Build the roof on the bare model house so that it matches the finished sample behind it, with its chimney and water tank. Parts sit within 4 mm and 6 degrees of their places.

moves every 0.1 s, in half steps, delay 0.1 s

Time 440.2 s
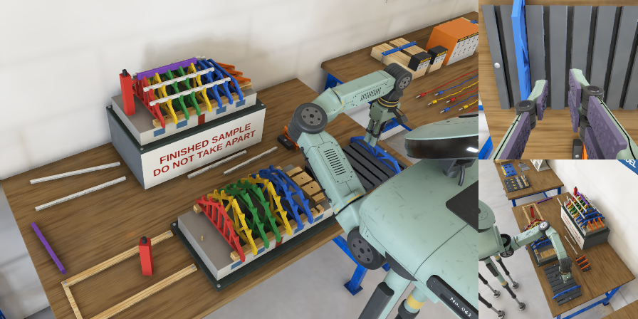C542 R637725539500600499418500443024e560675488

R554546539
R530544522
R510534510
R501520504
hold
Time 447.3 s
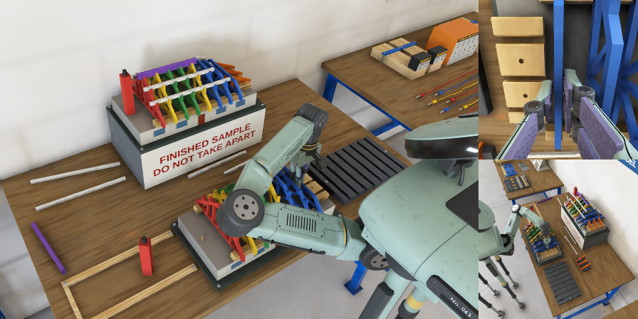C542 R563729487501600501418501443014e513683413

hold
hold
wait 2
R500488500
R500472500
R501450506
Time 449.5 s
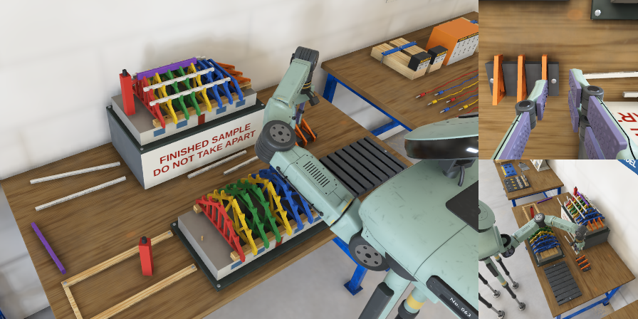C542 R566724558501600499418500443024e538679473

R501554535502500502500
R500540512
R500522502
hold
hold
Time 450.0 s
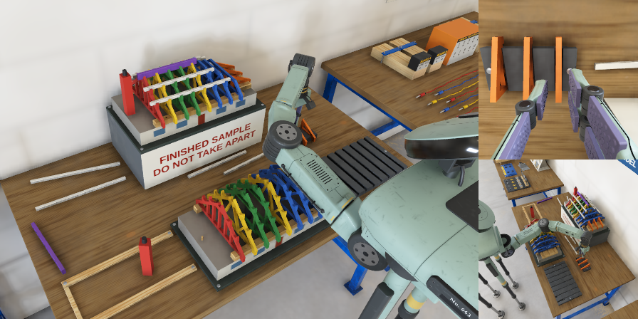C542 R566735566500600499418500443024e543685480

hold
R500518500
R500536500
R498546500
R498546500
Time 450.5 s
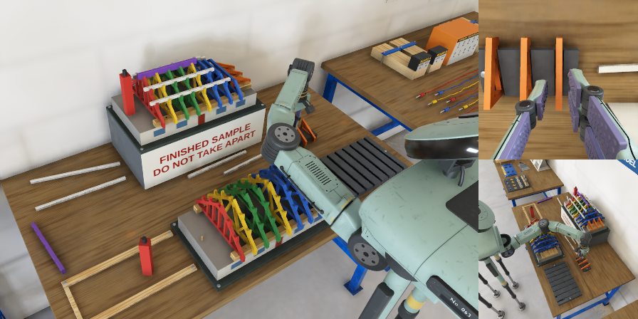C542 R567741566500600500418500443024e542687480

R500536500
R500524500
R498510500
R500504500
hold
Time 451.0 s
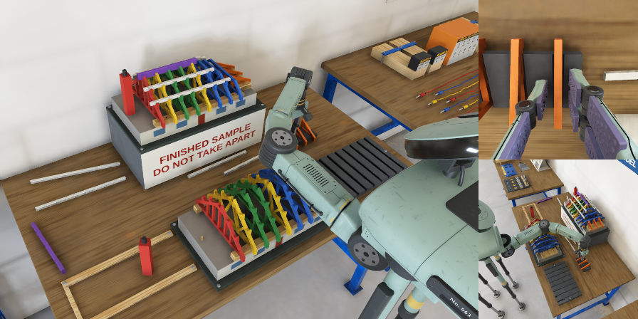C542 R566747566500600500418500443024e541691480

hold
R500500500500500500476
hold
hold
hold
hold
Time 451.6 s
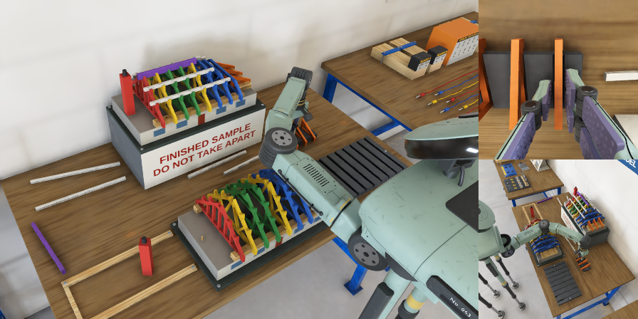C542 R566748566500600500418500443011e541691480

hold
hold
hold
hold
hold
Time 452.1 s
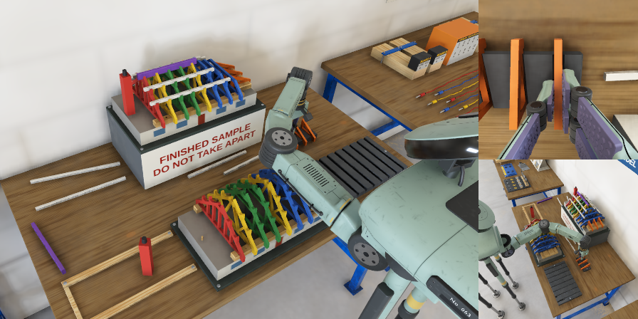C542 R566748566500600500418500443006e541691480

R500486500
R500470500
R499450494500498500500
R499440484500492500500
R499446471500480500500
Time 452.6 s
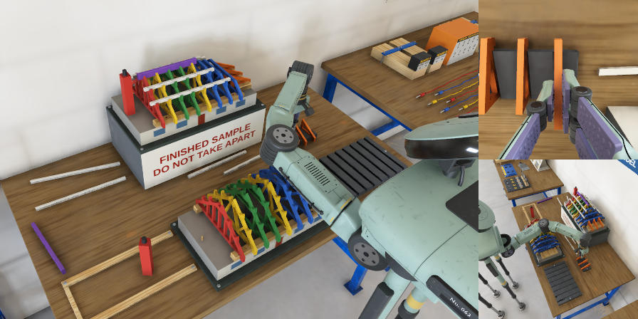C542 R566740565500600500419500442006e541688479

R499456463500468500500
R498466459500464500500
R498470457498464500500
R499474453498464498500
R497476451498462498500
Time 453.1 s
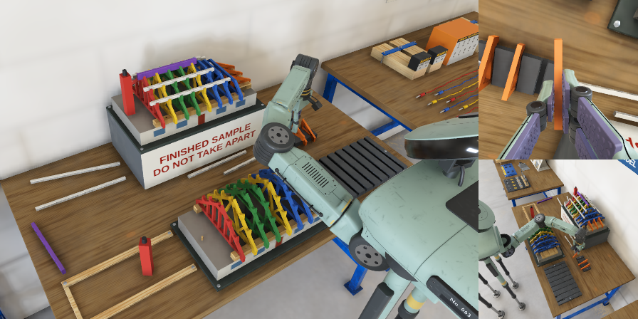C542 R566729555500600500440500420006e536680471

R497478453498462500500
R499480453498462500500
R499480451500464500500
R497480451500464500500
R497480451498464498500
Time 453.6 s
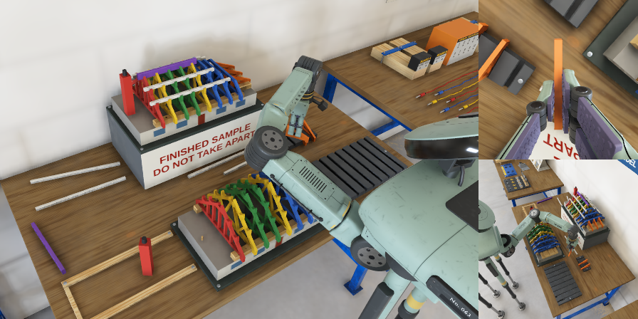C542 R565723541500600501472501404006e529674460

R497482451498464498500
R497482451498462500500
R499482451498462500500e483498464
R499480451498464500500e482504466
R495482450498464500500
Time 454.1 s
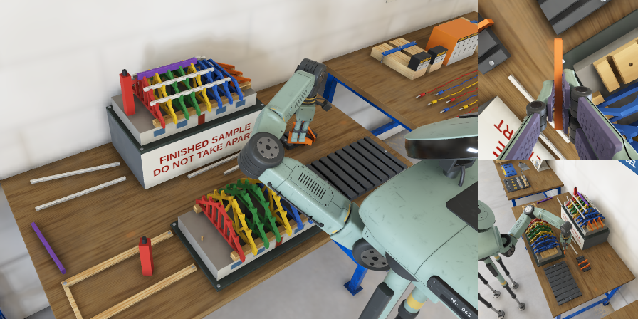C542 R565718527500600501507501400006e525670448

R498484449498462500500
R500484447500462500500
R498488449500464500500e485504460
R496492448498464500500e481516464
R497506444498466500500e484510456
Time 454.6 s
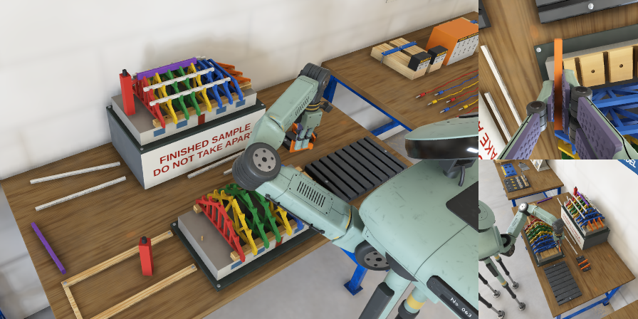C542 R565714513500600501542501409006e522668436

R499524445498472500500e487504451
R501550465498484498500
R500570490
R500564500500500500500
R500544500
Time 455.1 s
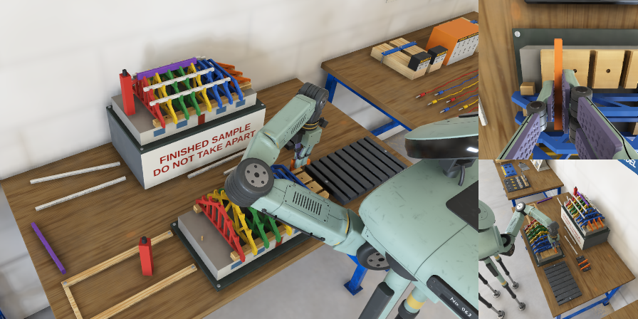C542 R564726504501600500557499418006e517672427

R500520500
hold
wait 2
R498500498
R495504495498500500500
R493506495
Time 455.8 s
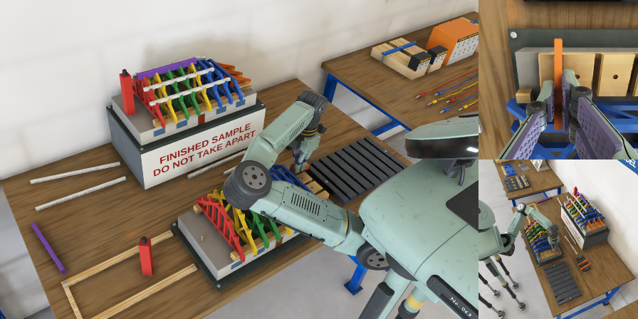C542 R564729504500600500557500418006e517675427

R494508497498500498500
R498510500
R500512500
R500510500
R500510500
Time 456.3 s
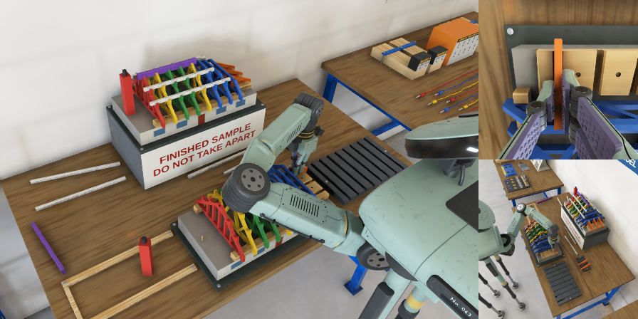C542 R563732503501600499557499418006e516676426

R500510500
hold
hold
R500502502500500500517
hold
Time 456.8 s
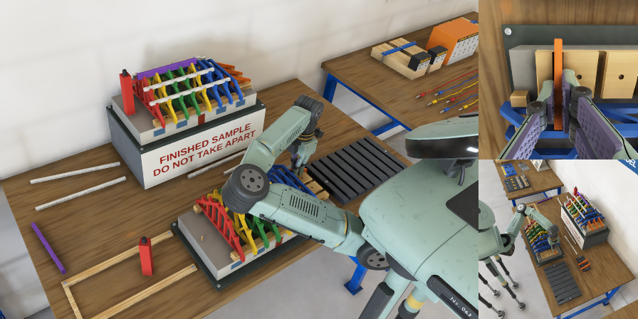C542 R563734503501600499557499418006e516677426

hold
hold
hold
hold
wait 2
R500486500
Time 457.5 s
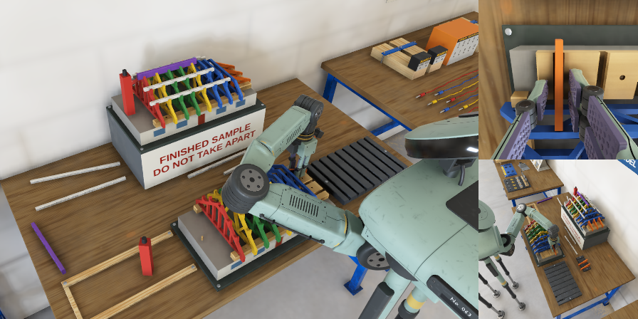C542 R563734503501600499557499418024e516677426

R500470500
R500448502
R500434508500502500500
R504442529500514500500
R509464549500526500500
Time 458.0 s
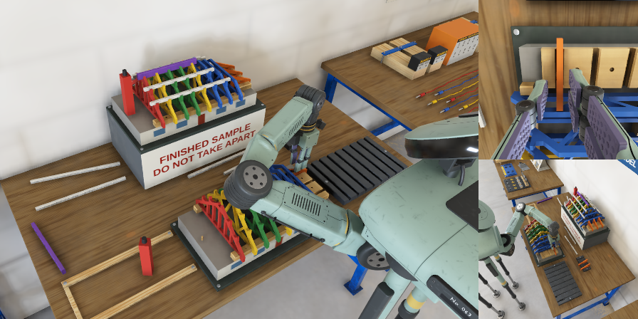C542 R563723504501600499556499417024e517673426

R511482557500534502500
R511494557500536502500
R511500557500538500500
R511506559502538500500
R511508559502538500500
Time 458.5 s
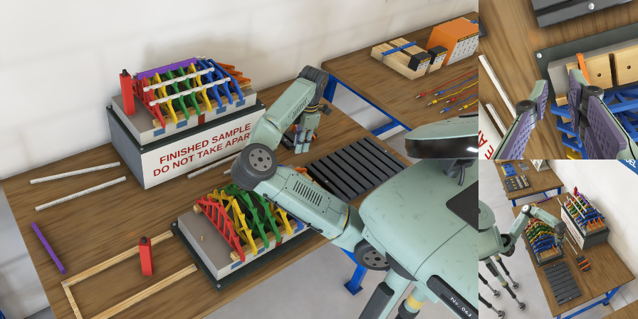C542 R566718518501600499529498404024e521673442

R510508555502538500500
R511508557502538500500
R512510555502538500500
R510510555502538500500
R510510555502536500500
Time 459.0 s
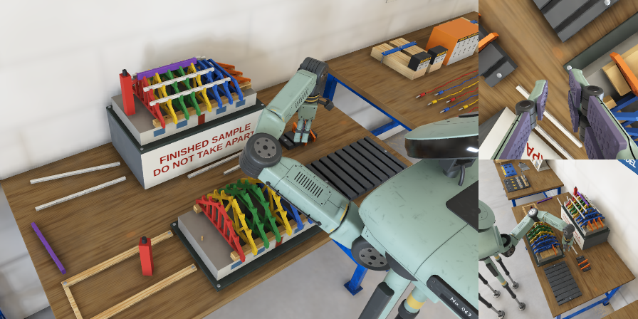C542 R569720534501600499492499400024e526677457

R509510557502538500500
R511510557502538500500
R511510557502538500500
R509510557502538500500
R510510555502536500500
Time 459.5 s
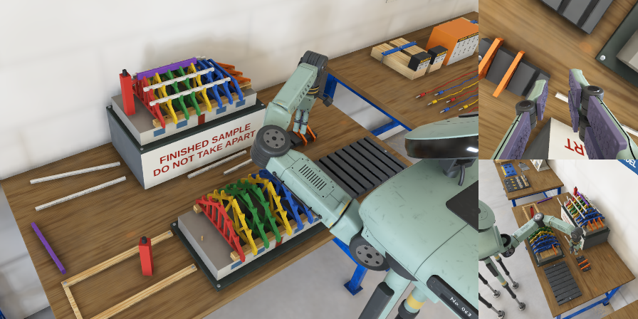C542 R572723550501600499457499410024e534681470

R510512553502536500500
R510518555502538500500
R510522553502538500500
R510528553502536500500
R509532549502532500500
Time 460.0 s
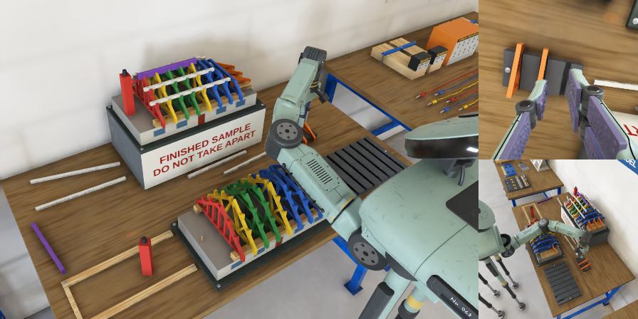C542 R574727565500600499428500431024e545685482

R506536534502520500500
R502532519502508500500
R500520508
hold
hold
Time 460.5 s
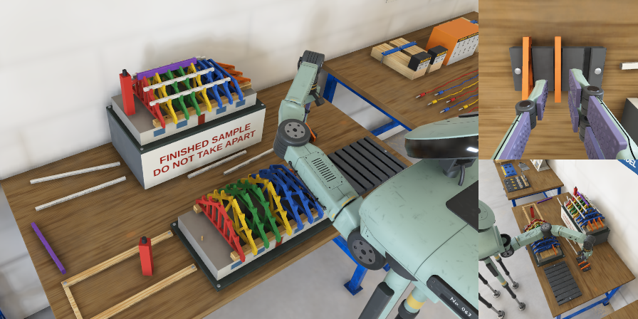C542 R575735573500600499418500443024e551689487

hold
R498516500
R500536500
R500546500
R500544500
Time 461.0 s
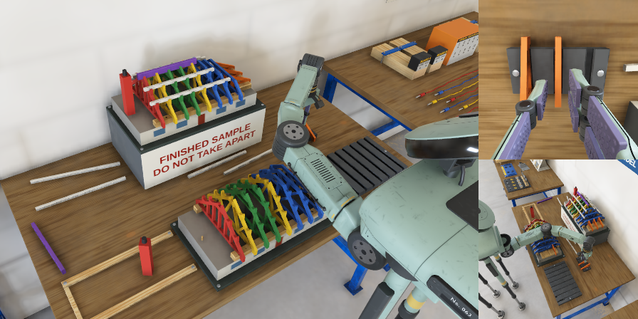C542 R576739573500600500418500443024e550691487

R498536500
R498522500
R500512500
hold
hold
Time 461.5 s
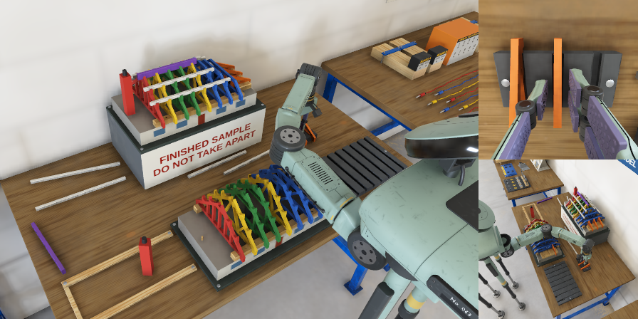C542 R575747573500600500418500443024e549695487

hold
R500498500500500500476
hold
hold
hold
hold
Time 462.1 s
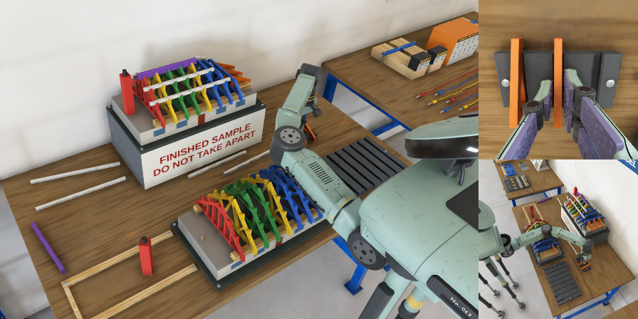C542 R575747573500600500418500443008e549695487

hold
hold
hold
hold
hold
R500488500
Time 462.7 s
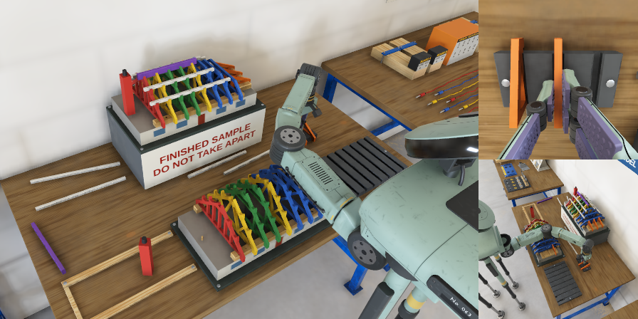C542 R575747573500600500418500443006e549695487

R500472498
R501450494
R500434488500498500500
R498436469500488500500
R497448453500478500500
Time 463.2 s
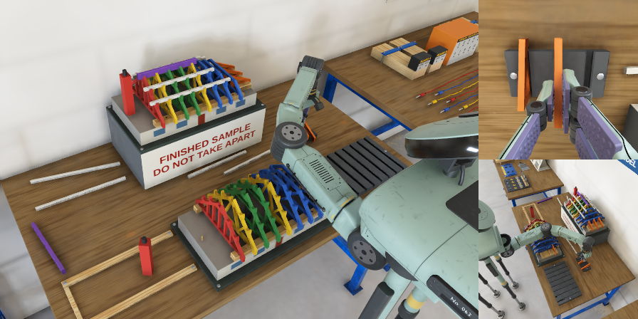C542 R575737571500600500418500443006e549690486

R495464444500470500500
R497472442498464500500
R497478442498462500500
R497482442498462498500
R495484440498462498500
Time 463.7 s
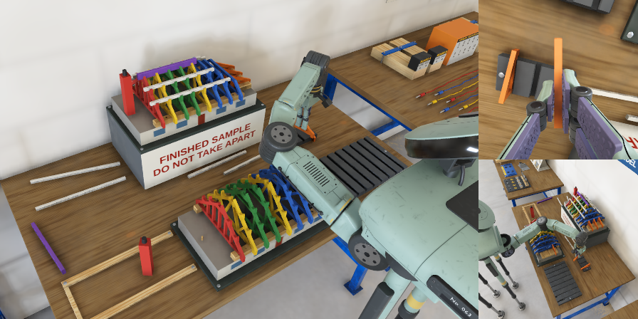C542 R575727557500600501437500422006e539683476

R495484440498462500500
R497482442498464500500
R497482440498464500500
R495484440498464498500
R497484442498464498500
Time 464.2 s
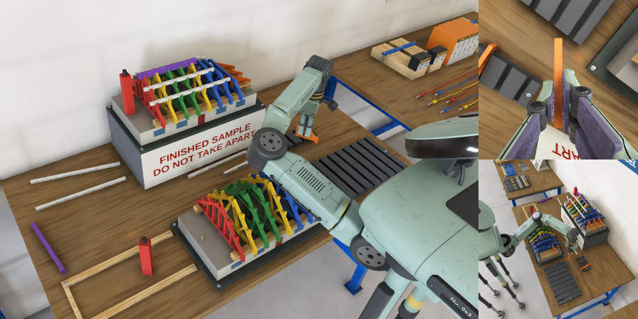C542 R574722541500600501468500405006e530679463

R497482442498462500500
R497482442498462500500
R497484442498464500500
R495484442498464500500
R495482442500462500500
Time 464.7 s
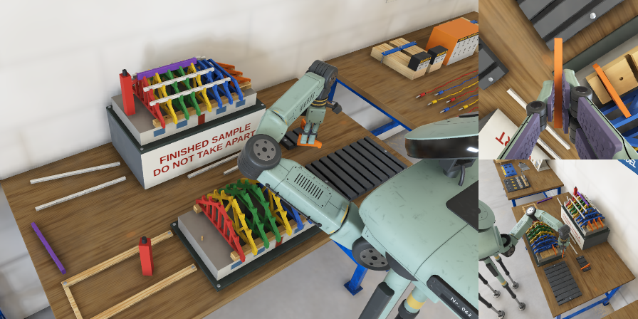C542 R573718524500600500503500400006e524674450

R497482442500462498500
R497482440498462498500
R497482440498464500500
R497486442498464500500
R495492440498466500500
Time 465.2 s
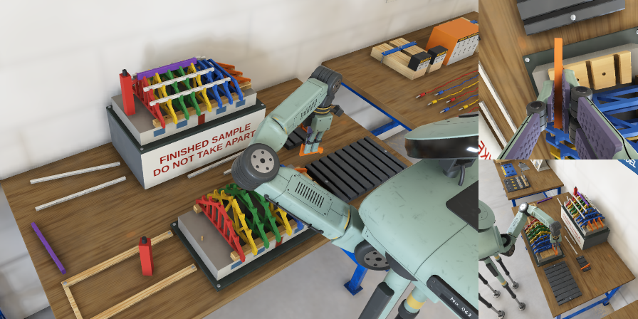C542 R572713508500600501538501407006e521668435

R496514436498474498500
R497538440498482498500
R497562463
R498572487
R500560500500500500500
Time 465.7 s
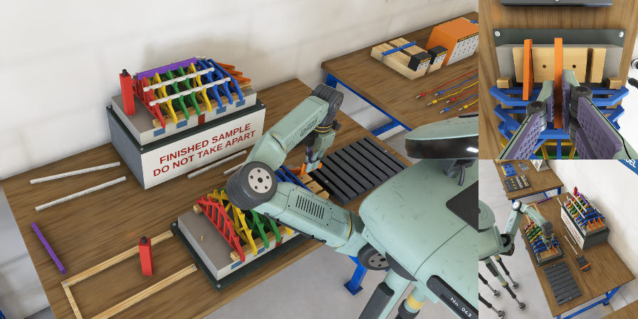C542 R571720493501600500557500418006e518669420

R500540502
R500518500
hold
R500500500
hold
